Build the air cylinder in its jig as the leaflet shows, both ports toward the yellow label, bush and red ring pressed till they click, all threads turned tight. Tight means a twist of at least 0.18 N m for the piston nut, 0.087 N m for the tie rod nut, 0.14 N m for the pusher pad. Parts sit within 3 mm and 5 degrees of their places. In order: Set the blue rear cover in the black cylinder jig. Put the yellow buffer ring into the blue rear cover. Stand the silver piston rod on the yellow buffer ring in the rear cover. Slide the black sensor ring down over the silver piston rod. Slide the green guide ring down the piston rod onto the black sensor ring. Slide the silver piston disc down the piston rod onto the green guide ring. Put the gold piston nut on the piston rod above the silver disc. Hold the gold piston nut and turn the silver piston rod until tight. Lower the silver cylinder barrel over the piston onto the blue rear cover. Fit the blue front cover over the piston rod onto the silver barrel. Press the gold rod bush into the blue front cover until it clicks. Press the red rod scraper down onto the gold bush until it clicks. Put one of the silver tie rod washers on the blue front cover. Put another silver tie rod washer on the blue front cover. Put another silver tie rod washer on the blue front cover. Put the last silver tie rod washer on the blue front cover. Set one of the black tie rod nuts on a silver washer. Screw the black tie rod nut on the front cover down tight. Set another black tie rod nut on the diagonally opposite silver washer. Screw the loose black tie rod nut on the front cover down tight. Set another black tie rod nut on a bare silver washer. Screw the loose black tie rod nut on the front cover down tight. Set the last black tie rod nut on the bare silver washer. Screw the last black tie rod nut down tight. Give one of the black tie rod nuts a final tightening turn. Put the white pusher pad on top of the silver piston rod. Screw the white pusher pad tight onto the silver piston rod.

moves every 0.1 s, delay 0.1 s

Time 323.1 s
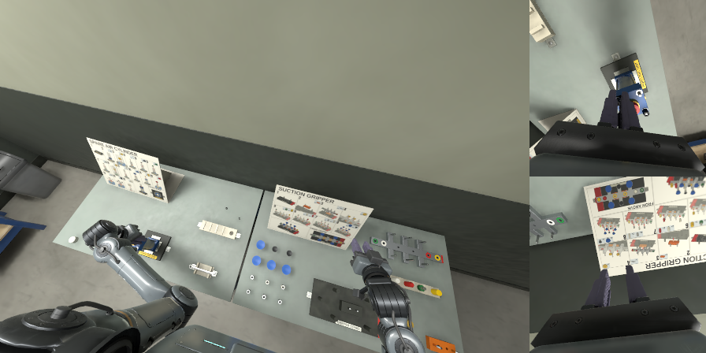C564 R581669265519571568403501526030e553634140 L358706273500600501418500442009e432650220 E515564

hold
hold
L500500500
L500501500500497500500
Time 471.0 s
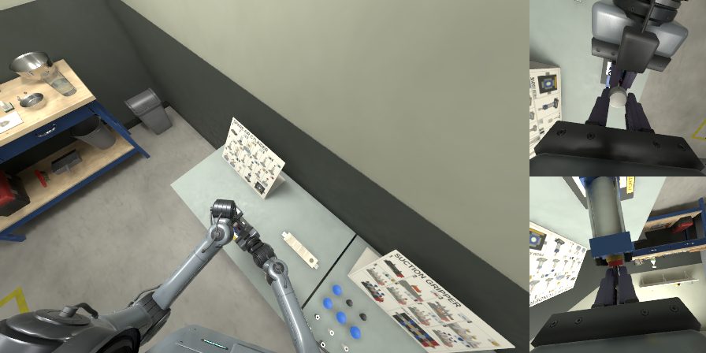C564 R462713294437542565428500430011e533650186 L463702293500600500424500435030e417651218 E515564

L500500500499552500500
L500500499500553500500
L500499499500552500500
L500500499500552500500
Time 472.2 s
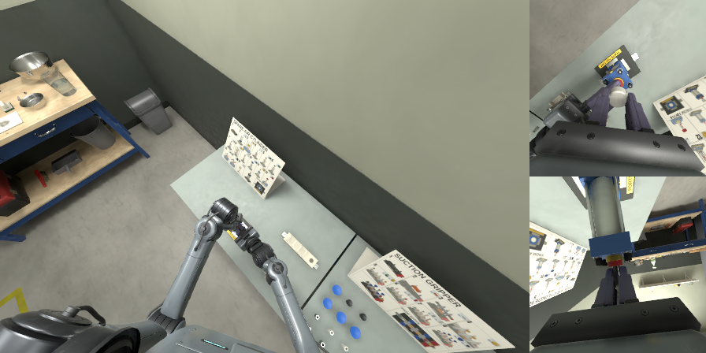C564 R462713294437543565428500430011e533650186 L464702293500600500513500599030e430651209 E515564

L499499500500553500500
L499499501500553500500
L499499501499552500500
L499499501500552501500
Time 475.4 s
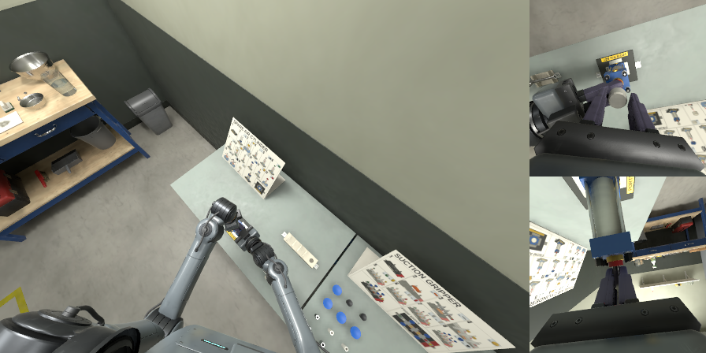C564 R462713294437542565428500430011e533650186 L464702292500600500456500590039e427651210 E515564

L500500500500448500500
L500500500500448500500
L500499500501448500500
L500500500500448500500
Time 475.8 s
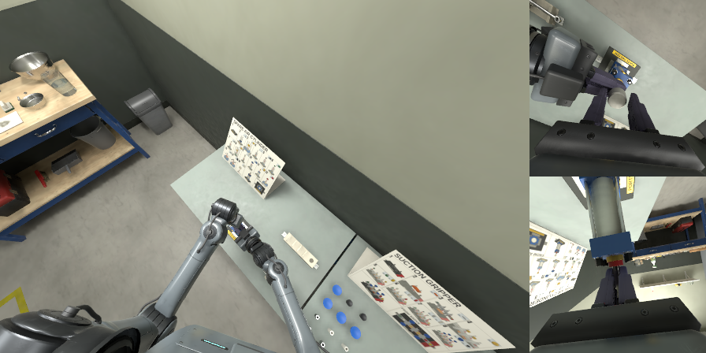C564 R462713294437542565428500430011e533650186 L463702292500600500405500530039e423651212 E515564

L500500500500448500500
L501500500500448500500
L500500501500448500500
L500500500500448500500
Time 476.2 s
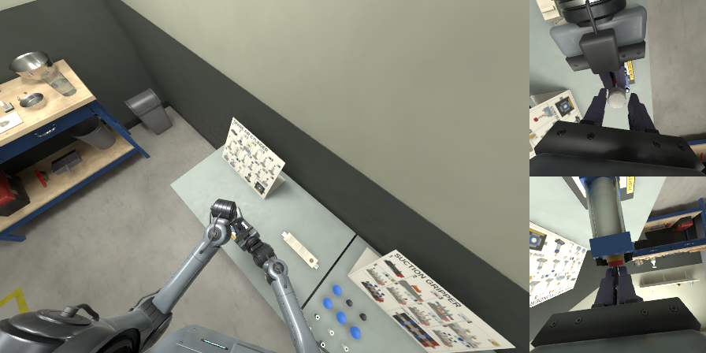C564 R462713294437542565428500430011e533650186 L464702292500600500412500452039e419651216 E515564

L500500500500448500500
L500500500500447500500
L500500500500447500500
L500500501500448500500
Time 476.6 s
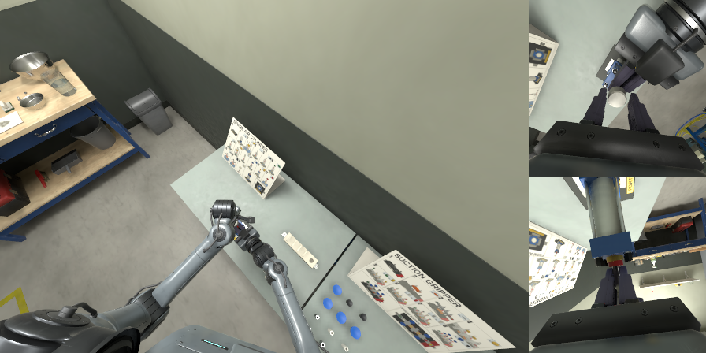C564 R462713294437542565428500430011e533650186 L464702292500600500474500403039e416651221 E515564

L500500501500448500500e493499519
L500500500500448500500
L500500500500456500500
L501500500500477500500
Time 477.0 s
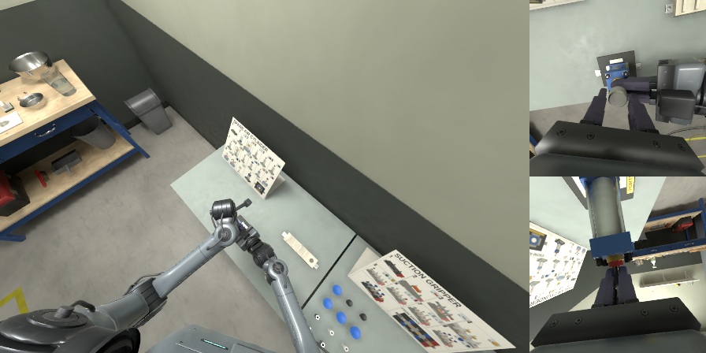C564 R462713294437542565428500430011e533650186 L463702293500600500551500414039e413650228 E515564

L501499500500494500500
hold
L500500500500500500482
hold
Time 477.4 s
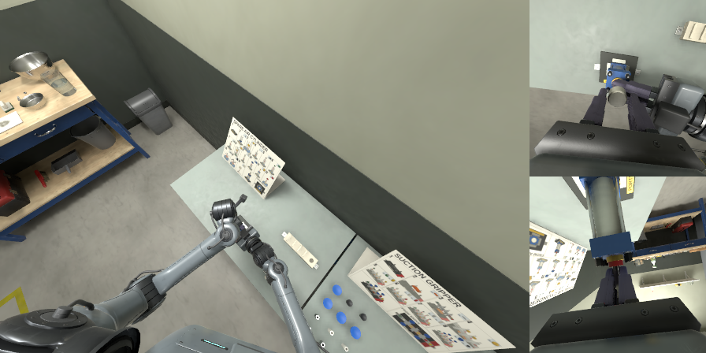C564 R462713294437542565428500430011e533650186 L464702292500600500568500427039e412650230 E515564

hold
hold
L500500500
hold
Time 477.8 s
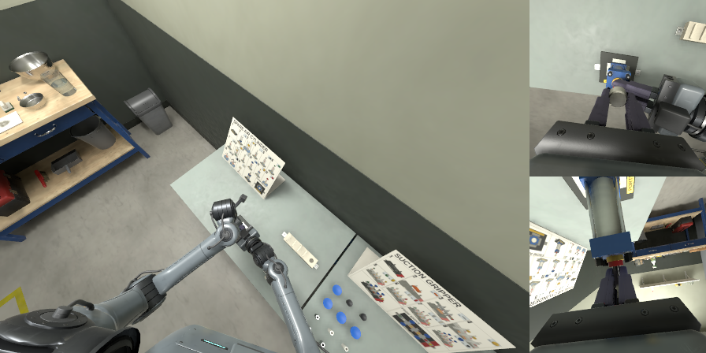C564 R462713294437542565428500430011e533650186 L464702292500600500568500427030e412650230 E515564

L500500500500509500500
L500500500499529500500
L500500500499546500500
L500500500500552500500
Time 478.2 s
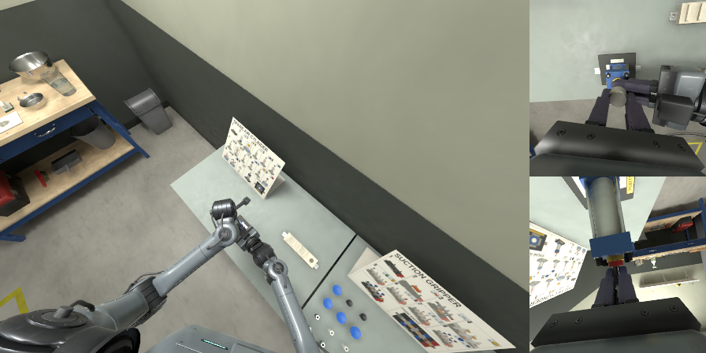C564 R462713294437543565428500430011e533650186 L464702293500600500544500410030e413650228 E515564

L500500500500552500500
L500500500500552500500
L500500500500553500500
L500500499500552500500
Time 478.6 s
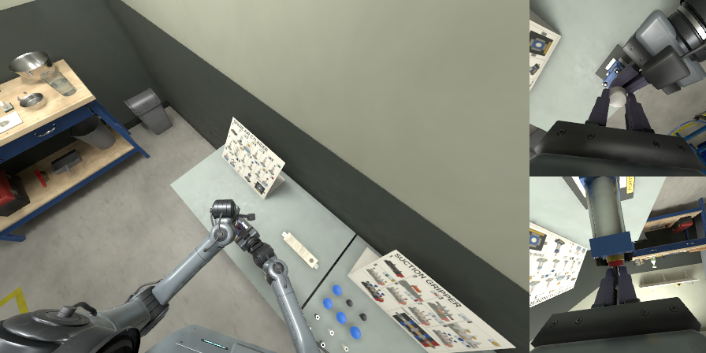C564 R462713294437542565428500430011e533650186 L464702293500600500465500406030e415651222 E515564

L500500499500552500500
L500500500500553500500
L500500500500553500500
L500500500500552500500
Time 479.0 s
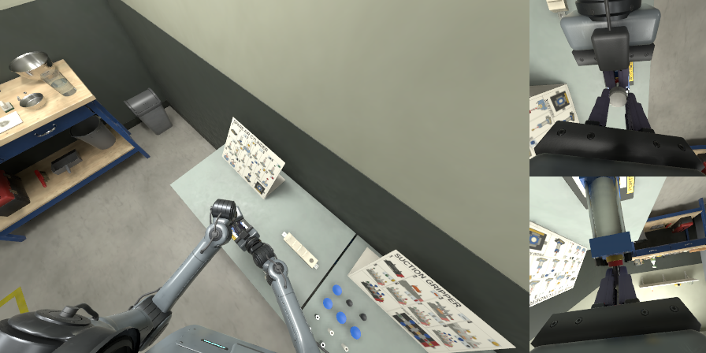C564 R462713294437542565428500430011e533650186 L464702293500600500408500460030e418651216 E515564

L500500499500552500500
L500500499500552500500
L500500499500552500500
L499500500500552500500
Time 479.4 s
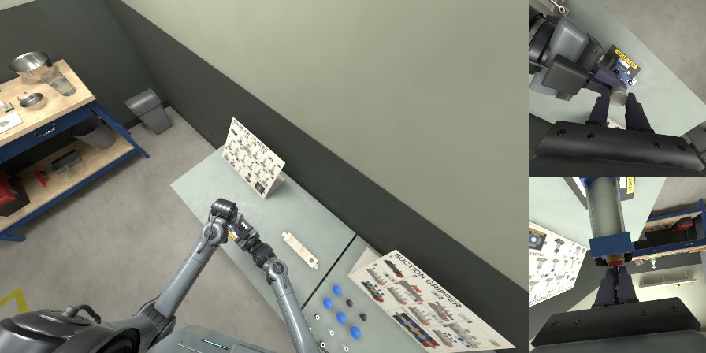C564 R462713294437542565428501430011e533650186 L464702293500600500408500538030e422651212 E515564

L499500500500553500500
L499499500500553501500
L500500500500552501500
L500500500500552500500
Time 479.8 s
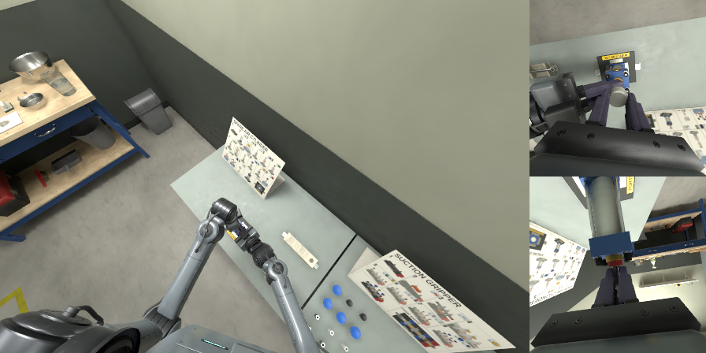C564 R462713294437542565428500430011e533650186 L464702293500600501464500593030e427651210 E515564

L499500500500552500500
L499499500500552500500
L499499500500552500500
L500500500500553500500
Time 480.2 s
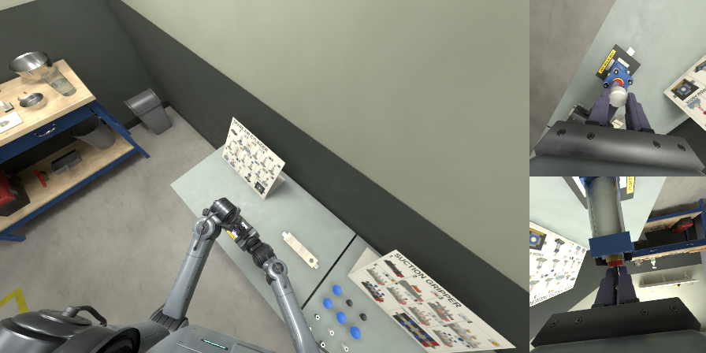C564 R462713294437543565428501430011e533650186 L464702292500600500542499591030e432651209 E515564

L500500500500553500500
L499499501500552500500
L499499501500552500500
L500500501500552500500
